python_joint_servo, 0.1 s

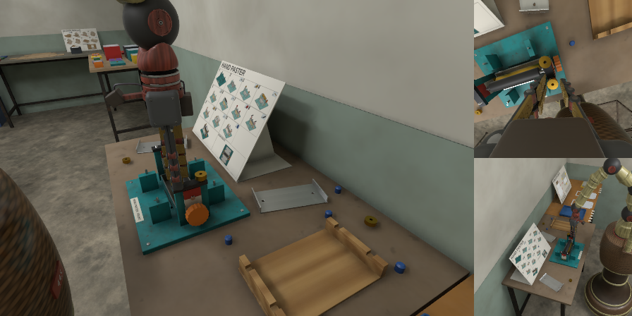R joints -12 3 41 111 0 25 22, 430 90 143, 0 0 -100, -17 -99 0, 32. Torso joints 272. Base. Camera 388 -384 433, 30 82 -49, 93 -36 -3
arm.servo_j([-0.217, 0.045, 0.719, 1.944, 0.007, 0.433, 0.382])
arm.gripper.move(0.032)
torso.move(0.272)
base.move(0.000, 0.000, 0.000)

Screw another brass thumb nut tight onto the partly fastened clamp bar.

arm.servo_j([-0.215, 0.047, 0.718, 1.940, 0.012, 0.439, -0.100])
